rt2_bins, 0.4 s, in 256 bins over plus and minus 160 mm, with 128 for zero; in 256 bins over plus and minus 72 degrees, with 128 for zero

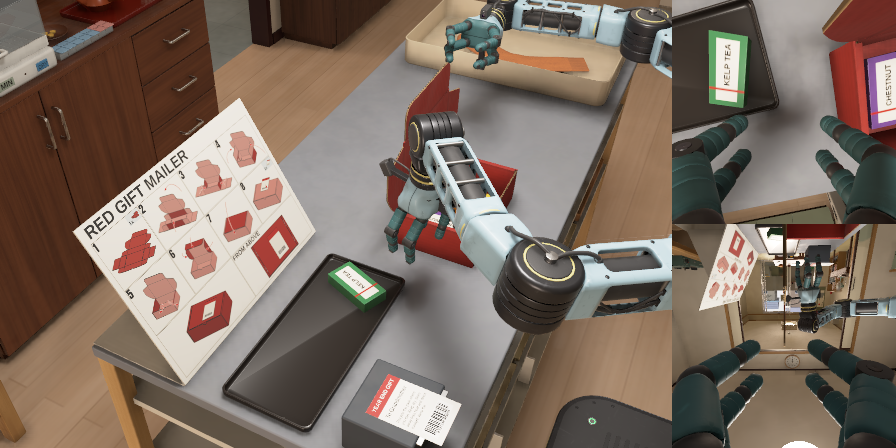R 587 -187 1106, 1 100 0, -100 1 0, 42, tips 18 -29 131, 19 29 131, -19 29 131, -19 -29 131. L 510 212 954, 8 -3 -100, -25 -97 1, 65, tips 19 40 131, 19 -40 131, -19 -40 131, -19 40 131. Base. Camera 186 1087 1764, 37 -67 -64, -88 -47 -1

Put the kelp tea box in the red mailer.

0 128 128 128 128 128 128 158 128 128 128 128 128 128 128 128 128 128 128 128 169 162 112 128 128 118 108 128 128 128 128 128 128 128 128 128 128 128 128 128 128 128
